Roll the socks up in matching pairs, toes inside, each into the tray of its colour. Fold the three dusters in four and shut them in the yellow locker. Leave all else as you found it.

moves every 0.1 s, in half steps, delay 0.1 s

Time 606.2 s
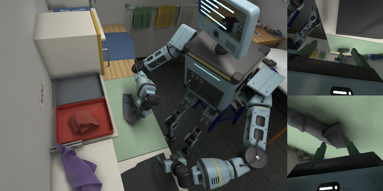C549 R511743414461591512563536431060e514700484 L558736345483567572403500477110e639677322

R497528503
R499524502
R501518502500500500490
R500512500
R500506500500500500490
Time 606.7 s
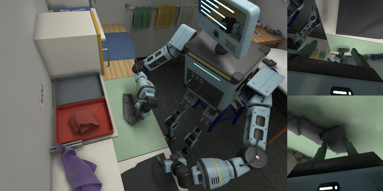C549 R510749415461591512563536431050e515701485 L558736345483567572403500477110e639677322

R500504500499500498490
R500504500500500500490
R502502499500500500490
R501502498500500500490
R501502498500500500490
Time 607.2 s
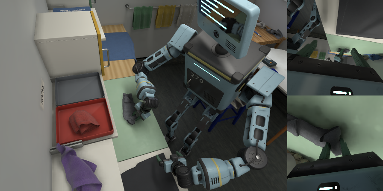C549 R510750415461591511563536431025e515701485 L558736345483567572403500477110e639677322

R502502499500500500490
hold
R500500500
R500500500500500500494
hold
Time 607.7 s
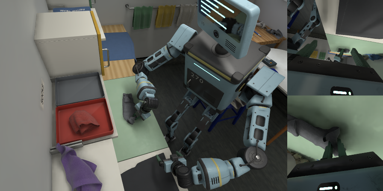C549 R511750414461591511563536431013e516701484 L558736345483567572403500477110e639677322

R502500499500500500494
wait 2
R500502500500500500495
R499502498500500500495
R501500498499500498500
R503494491491502492500
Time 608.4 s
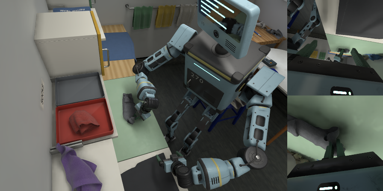C549 R511750414461591512563536431010e516701484 L558736345483567572403500477110e639677322

R505486482483506486500
R506480477481510485500
R504478478481510485500
R502482485478510483500
R499486496476510484500
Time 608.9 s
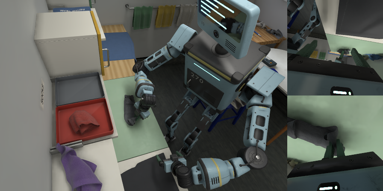C549 R512746409474596499561516423010e516701486 L558736345483567572403500477110e639677322

R497488503476510484500
R496488507475512485500
R497488509475512485500
R497490509476510484500
R497494509476510484500
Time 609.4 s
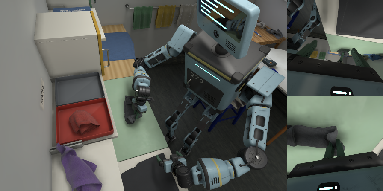C549 R511743411487597479553489416010e516702498 L558736345483567572403500477110e639677322

R497496509476512484500e506494555
R497496509475510485500
R497496509475508487500
R499500511477508486500
R499500511477508486500
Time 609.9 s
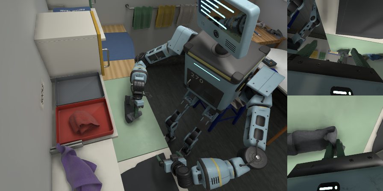C549 R510742413497592461543466417010e518701512 L558736345483567572403500477110e639677322

R497500511476508488500
R498500513476508488500
R498498513477508486500
R497498511477508486500
R497502509476508488500
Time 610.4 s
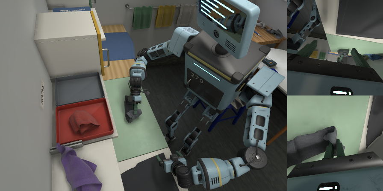C549 R509741417504581442531444423010e523699525 L558736345483567572403500477110e639677322

R495502510474506489500
R493504511472506490500
R492506509474508491500
R492508509474508489500
R490508509474508489500
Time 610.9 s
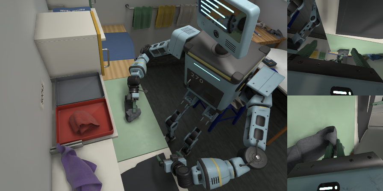C549 R508742420507565424520424438010e528697534 L558736345483567572403500477110e639677322

R491510511474508489500
R490512509476508490500
R493508504484506494500
R498502501
hold
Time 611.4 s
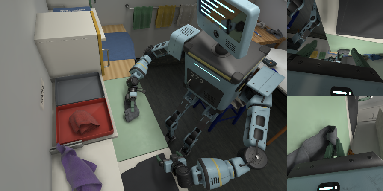C549 R505745422506546411509411455010e535700538 L558736345483567572403500477110e639677322

hold
hold
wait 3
R502502493502498499500
R502504487504496501500
R502504487506496500500
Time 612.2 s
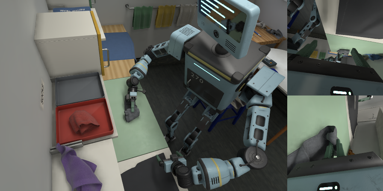C549 R506745422506547412509412454010e535700537 L558736345483567572403500477110e639677322

R501502489504496501508
R503500495
R501500498502500499510
R502500499502500499506
R500498500500500500505
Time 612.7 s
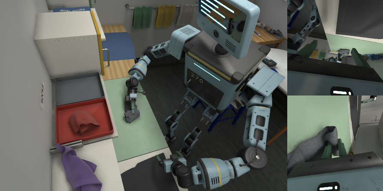C549 R506746419508550414511414451021e533700535 L558736345483567572403500477110e639677322

hold
R499496502500500500505
R498494513502500501500
R496490522507502504504
R495486526507504504500
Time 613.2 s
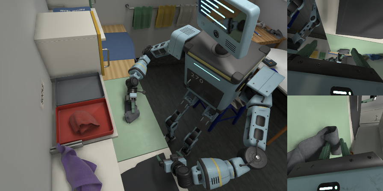C549 R506745420508551414511414450030e532699536 L558736345483567572403500477110e639677322

R495482526509504503504
R501486516517504508500
R504490505526502509504
R506490498530502510500
R505488494529504512504
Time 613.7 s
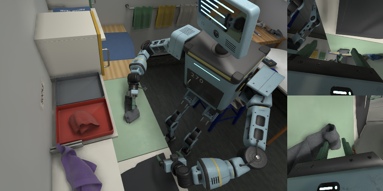C549 R505741426502563423515423438042e528691540 L558736345483567572403500477110e639677322

R506488492529504512500
R505490490530504510504
R505490490530504510500
R505492490529504512505
R505496490529504512500
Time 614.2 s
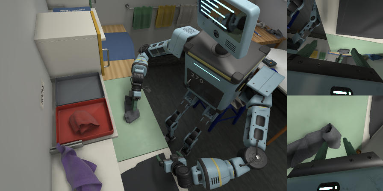C549 R507738423492582443519445418050e524696531 L558736345483567572403500477110e639677322

R505498490530504510500
R503498491529502508500
R502500491529498508504
R502502493529498506500
R504502493529498506500
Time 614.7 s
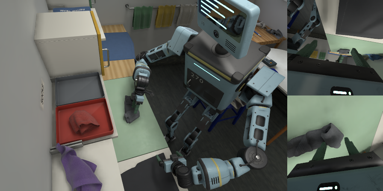C549 R508737420482593468522472407059e520701514 L558736345483567572403500477110e639677322

R504500493529498506500
R502500491529498508505
R502500491529498506500e486496438
R502500491527498507500
R503500495
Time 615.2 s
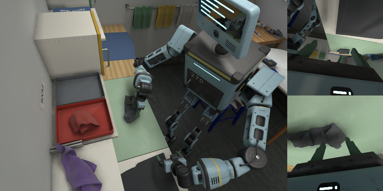C549 R509737418477597494525500403064e516702497 L558736345483567572403500477110e639677322

R501500498504500501500
hold
hold
R500504500509490503504e486484489
R498506499519480509508e475470478
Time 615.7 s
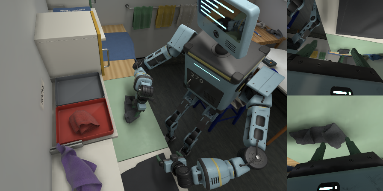C549 R509737417475597501525507403064e516702492 L558736345483567572403500477110e639677322

R494506500522476510500e474468474
R496508501523476508504e478470475
R496512501523476508500e480468475
R496512501521478508500e482472476
R497518503512486505500e492486488
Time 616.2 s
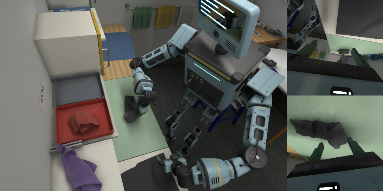C549 R508739417465593514543529415076e509693486 L558735345483567572403500477110e639677322

R498522501
R499526502
R501532504
R499526502500500500500
R498520501500500500486
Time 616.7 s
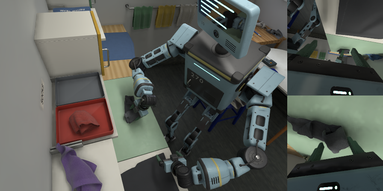C549 R508745418462591516548534419076e509693485 L558736345483567572403500477110e639677322

R500512500
R501508502500500500476
hold
R498504501500500500490
R498504501500500500490
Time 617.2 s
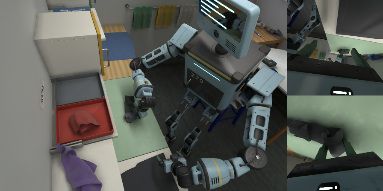C549 R507749418462591516548534419048e510694485 L558736345483567572403500477110e639677322

R501502502500500500492
hold
R500502500500500500490
hold
R500500500500500500497
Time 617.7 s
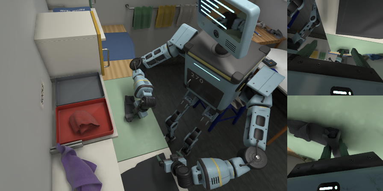C549 R507750419462591516548534419021e510694485 L558736345483567572403500477110e639677322

hold
hold
hold
R500500500500500500492
hold
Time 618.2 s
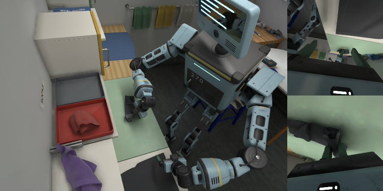C549 R507750419462591516548534419013e510694485 L558736345483567572403500477110e639677322

hold
hold
R500502500500500500494
R500502500500500500494
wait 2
R500500500500500500495
hold
R502496493495502497500
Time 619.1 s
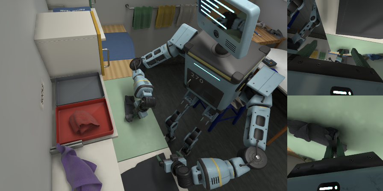C549 R507750419462591516548534419010e510694485 L558736345483567572403500477110e639677322

R504490480488506493500
R507486469482508489500
R509482466480510489500
R507480473478510490500
R504484486476508488500
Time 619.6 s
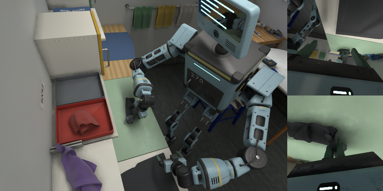C549 R509747413469595507545522413010e510694485 L558736345483567572403500477110e639677322

R499486498473506487500
R497488505473506485500e493490552
R498490507475506485500
R498490509475506487500
R497492509475508487500
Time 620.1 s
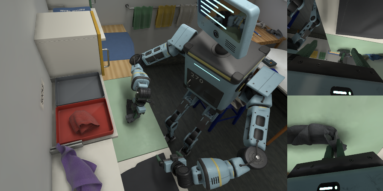C549 R509743412480597488541498409010e509693497 L558736345483567572403500477110e639677322

R497494509473508487500
R497496509473506487500
R498496509474506489500
R498496509476508490500
R499498511476508490500
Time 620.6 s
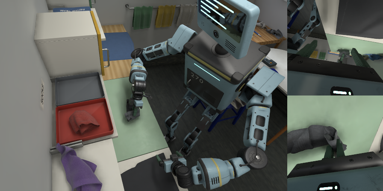C549 R508741415491593464532469411010e511691512 L558736345483567572403500477110e639677322

R497498511474506491500
R497498511474506491500
R500498513474506489500
R500498513474506489500
R499498511474506491500
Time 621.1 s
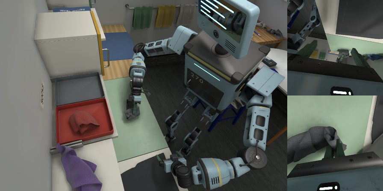C549 R507741417495584446524448418010e515688526 L558736345483567572403500477110e639677322

R499500511474506491500
R499504511472506491500
R499506511472504491500
R500506513472504491500
R498508513472504491500
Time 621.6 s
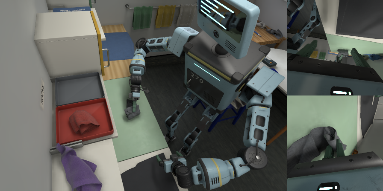C549 R507742421499567426514427434010e519684536 L558736345483567572403500477110e639677322

R499510511475504493500e495478510
R497508509482504495500e488476501
R495508506487504498500e501496502
R499508502487502498500e528530510
R499506504489502497500e538540516
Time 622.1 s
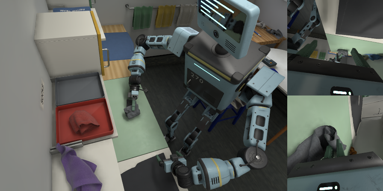C549 R506744424500551414508414449010e518679539 L558735345483567572403500477110e639677322

R499500504493502498500
hold
hold
hold
hold
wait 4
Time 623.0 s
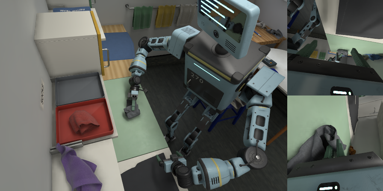C549 R506745425499547412506412453010e523684541 L558736345483567572403500477110e639677322

R508500500502494499500
R515502500506488498500
R515502500506486498500
R512502499506488498500
R508502500503492497500
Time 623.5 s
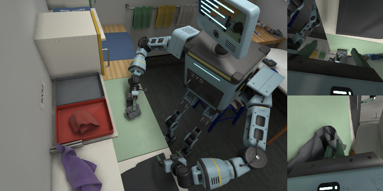C549 R508745425506550414509413451010e523684540 L558736345483567572403500477110e639677322

R502500499502496499510
R499498498500500500509
hold
hold
hold
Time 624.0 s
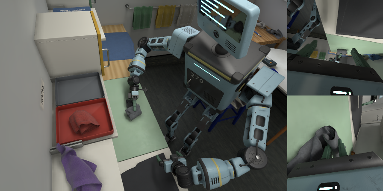C549 R509745425509551415509414449019e522684540 L558736345483567572403500477110e639677322

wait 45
R500500500500500500509
R500498500
R501496502500500500507
R498494513505500503500
R495490525509500503505
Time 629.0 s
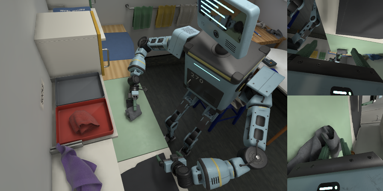C549 R509745425509552415509415449033e522684540 L558736345483567572403500477110e639677322

R494484529509498503500
R498484528512498505506
R501486516514500506500
R501488504517502508500
R502490499519502509505
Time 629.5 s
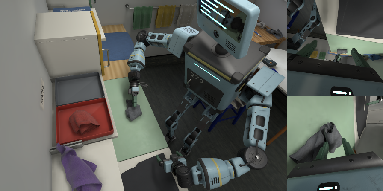C549 R508741431506562422514422439044e519673543 L558736345483567572403500477110e639677322

R505490494524504510500
R507488489531506512506
R506486486534506515500
R506484484534506515505
R506488486534506515500
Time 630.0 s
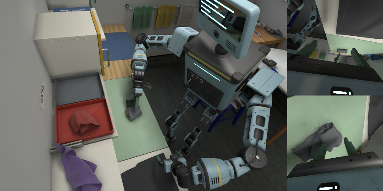C549 R510738429496579438519440422055e517677539 L558736345483567572403500477110e639677322

R505494488534506515503e481542437
R505498488533504513500e481538430
R503500489532502509503e483534430
R503500491531502507500e485528429
R503502491529500506503
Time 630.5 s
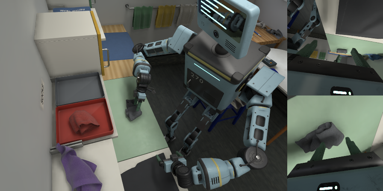C549 R511736425483593468521471406066e513688522 L558736345483567572403500477110e639677322

R503500489529500506500
R503502491531500507503
R503500491529500508500
R501500489529500506500
R500500492522500504500
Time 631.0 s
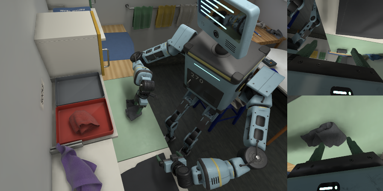C549 R512736422477597495522500402072e510693503 L558736345483567572403500477110e639677322

hold
hold
R499500502500498500507
R497500503507492502500
R493502506514484504512
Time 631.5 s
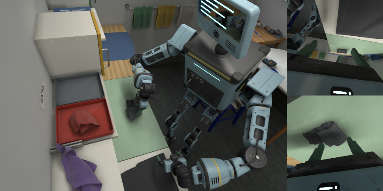C549 R512736422475597502522507403075e510694496 L558736345483567572403500477110e639677322

R492504507516482506500e486478488
R490504507517482508508e481470485
R492504507517480508500e485478486
R494510508516482506500e488482487
R497518505509490503500e489482493
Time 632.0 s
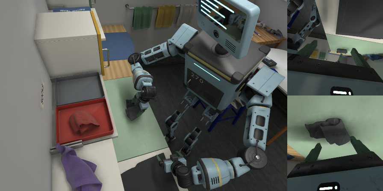C549 R510737423468594512539525411095e506689492 L558736345483567572403500477110e639677322

R497526503e496492499
R499536502
R501544502
R499538502
R499528502500498500481
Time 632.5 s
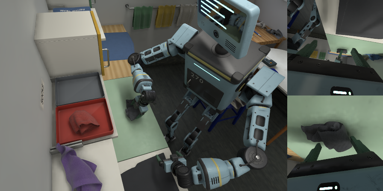C549 R509746424466593513541527413095e506689492 L558736345483567572403500477110e639677322

R501516502
R500506500500500500462
R498502501
hold
hold
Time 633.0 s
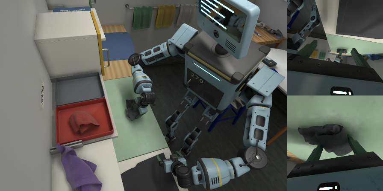C549 R509749425466593513541527413075e507690492 L558736345483567572403500477110e639677322

R500500500500500500490
R500502500500500500490
R500502500500500500490
R501502502500500500490
hold
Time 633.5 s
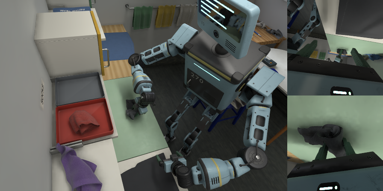C549 R509749425466593513541527413048e507690492 L558736345483567572403500477110e639677322

R500500500
R500500500499500498490
R500500500500500500490
R500500500500500500490
R500502500500500500490
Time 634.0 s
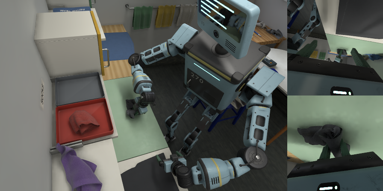C549 R509749425466593513541527413022e507690493 L558736345483567572403500477110e639677322

hold
R500502500500500500490
R500500500500500500490
hold
hold
R500502500500500500493
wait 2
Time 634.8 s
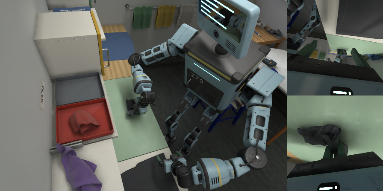C549 R509749425466593513541527413014e507690493 L558736345483567572403500477110e639677322

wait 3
R501474496489504499500
R502450491479508500500
R499440490475510499500
R499442490475512499500e489478526
R499444490475512499500
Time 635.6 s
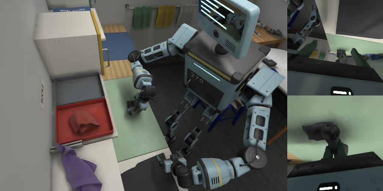C549 R509739423467595501536513408014e506688497 L558736345483567572403500477110e639677322

R499448490475510501500
R497452490475510501500
R495456491473512500500
R493462492473516500500
R493466492475520501500
